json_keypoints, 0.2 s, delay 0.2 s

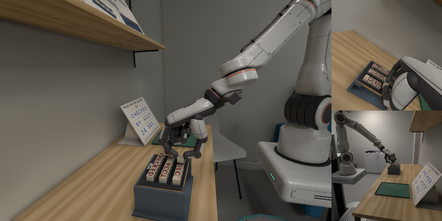R 491 232 119, 7 7 -99, 100 -2 7, 4, tips 24 48 155, 25 83 157, 9 64 89, -14 61 80, -31 59 72. Base. Camera 418 679 379, 24 -94 -24, -97 -24 -3
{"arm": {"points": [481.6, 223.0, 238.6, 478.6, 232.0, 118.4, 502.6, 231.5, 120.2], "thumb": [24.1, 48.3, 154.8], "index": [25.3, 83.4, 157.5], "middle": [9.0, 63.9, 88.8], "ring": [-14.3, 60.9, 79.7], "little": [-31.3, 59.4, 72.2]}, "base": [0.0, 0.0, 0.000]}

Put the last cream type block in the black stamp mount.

{"arm": {"points": [481.0, 217.1, 224.8, 479.8, 232.3, 105.3, 500.2, 231.5, 106.8], "thumb": [25.2, 57.1, 150.8], "index": [26.4, 75.5, 153.8], "middle": [9.0, 63.5, 89.1], "ring": [-14.7, 60.8, 79.9], "little": [-30.6, 59.1, 72.7]}, "base": [0.2, 0.0, 0.000]}
